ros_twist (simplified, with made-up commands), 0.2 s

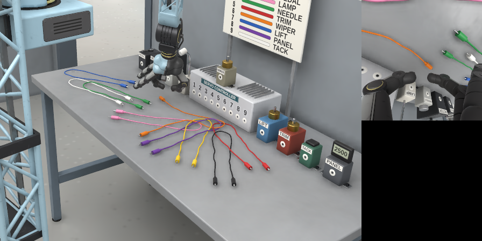R 726 151 66, 26 24 -94, -54 84 7, 24, tips 0 -25 158, 30 123 158, 0 23 160, -30 125 157. Camera -596 -1159 866, 65 61 -45, 70 -72 4

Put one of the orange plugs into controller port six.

twist: {linear: {x: -0.011, y: 0.036, z: 0.032}, angular: {x: -0.10, y: 0.13, z: 1.30}}
gripper: {position: 0.024}
thumb: {thumb_x: 0.000, thumb_y: 0.000, thumb_z: 0.000}
index: {index_x: 0.000, index_y: 0.000, index_z: 0.000}
middle: {middle_x: 0.000, middle_y: 0.000, middle_z: 0.000}
ring: {ring_x: 0.000, ring_y: 0.000, ring_z: 0.000}
